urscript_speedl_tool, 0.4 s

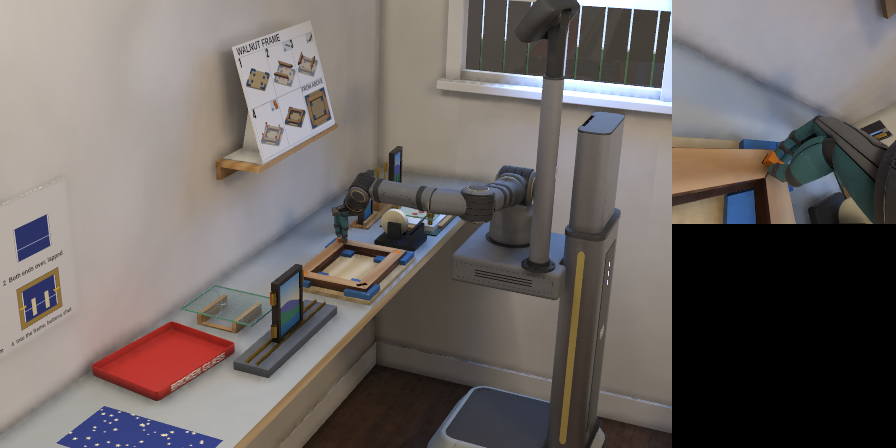R 17 1053 2577, -3 100 3, -37 -4 93, 7, tips 12 29 104, 17 48 105, 3 48 105. Base. Camera 1102, 0 37 93, 100 0 0

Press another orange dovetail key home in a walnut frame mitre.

speedl(in_tool([0.000, 0.000, 0.000, 0.00, 0.00, 0.00]), a=5)
rq_move(217)
set_thumb([-0.001, -0.017, 0.002])
set_index([0.000, 0.014, 0.002])
set_middle([0.000, 0.012, 0.002])
set_base([0.000, 0.000, 0.000])
